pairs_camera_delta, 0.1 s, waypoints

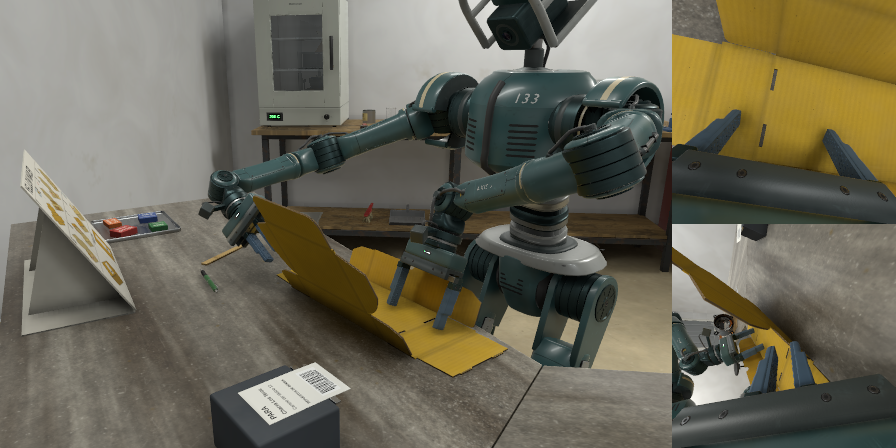R -133 56 1122, 57 66 -50, -60 74 30, 18. L 144 157 1003, -34 94 3, -59 -23 78, 110. Base. Camera 466, -1 -96 -30

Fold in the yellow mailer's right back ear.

R: position x=-3 y=+5 z=+0 rotation rx=+4.1 ry=+2.8 rz=-1.1 grip=-5 | L: position x=+0 y=+10 z=+5 rotation rx=+0.9 ry=-0.3 rz=-0.7 | base forward=+0 left=+0 turn_left=+0.0
